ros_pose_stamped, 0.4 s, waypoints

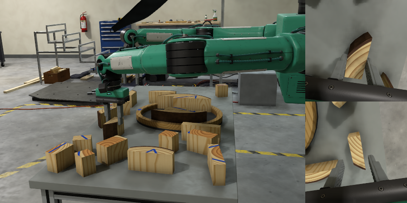R 778 -118 108, 1 -1 -100, 100 1 1, 50. L 704 273 51, -1 0 -100, 99 -10 -1, 37. Camera 243 1321 441, 28 -92 -27, -96 -28 -3
right_pose: {position: {x: 0.7779, y: -0.1177, z: 0.1082}, orientation: {x: 0.703, y: 0.711, z: 0.001, w: 0.005}}
right_gripper: {position: 0.0496}
left_pose: {position: {x: 0.7041, y: 0.2728, z: 0.0507}, orientation: {x: -0.742, y: -0.670, z: 0.003, w: 0.002}}
left_gripper: {position: 0.0370}

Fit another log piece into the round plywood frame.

left_pose: {position: {x: 0.7047, y: 0.2726, z: 0.0555}, orientation: {x: -0.742, y: -0.670, z: 0.003, w: 0.002}}
left_gripper: {position: 0.0259}
